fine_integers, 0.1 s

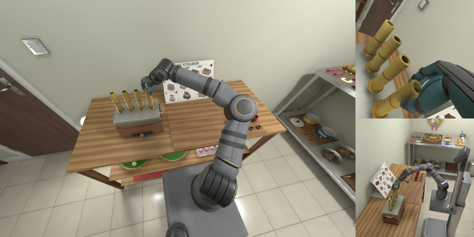R 549 198 297, 12 11 -99, 79 60 16, 27, tips 13 18 105, 20 58 106, 6 57 105. Base. Camera 14 143 711, 61 -13 -79, -20 -98 0
54936,19752,29699,13656,27557,2337,2662,1302,1829,10462,2007,5760,10591,575,5743,10516,0,0,0

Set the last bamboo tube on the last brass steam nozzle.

54928,19752,29716,13654,27554,2345,3515,1302,1329,10462,2007,6460,10591,575,6342,10516,1,-8,0
